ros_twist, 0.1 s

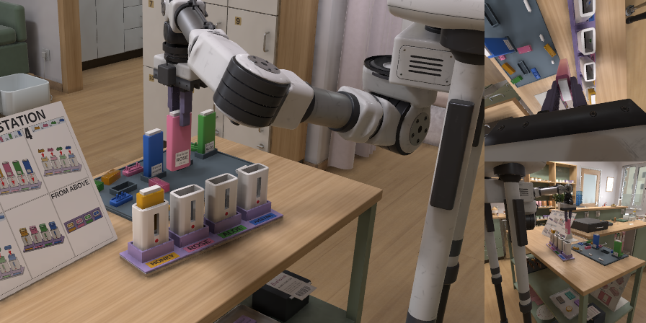R 654 60 243, 1 0 -100, -94 33 -1, 21. Base. Camera 18 1185 702, 37 -84 -39, -91 -42 5

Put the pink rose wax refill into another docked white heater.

twist: {linear: {x: -0.180, y: 0.053, z: 0.036}, angular: {x: 0.05, y: 0.04, z: -0.14}}
gripper: {position: 0.000}
cmd_vel: {linear: {x: 0.000, y: 0.000}, angular: {z: 0.00}}
